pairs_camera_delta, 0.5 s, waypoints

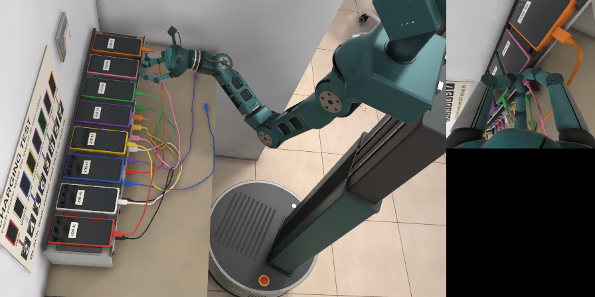R -251 -249 1335, -94 17 28, 33 43 84, 4, tips 0 -3 147, 12 7 151, -11 7 152. Base. Camera 1228, 17 -47 -87

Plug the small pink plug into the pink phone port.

position x=-1 y=+0 z=+0 rotation rx=+0.1 ry=+0.1 rz=+0.0 grip=+18 thumb thumb_x=+0 thumb_y=-15 thumb_z=+6 index index_x=+4 index_y=+2 index_z=+1 middle middle_x=-7 middle_y=+3 middle_z=+0
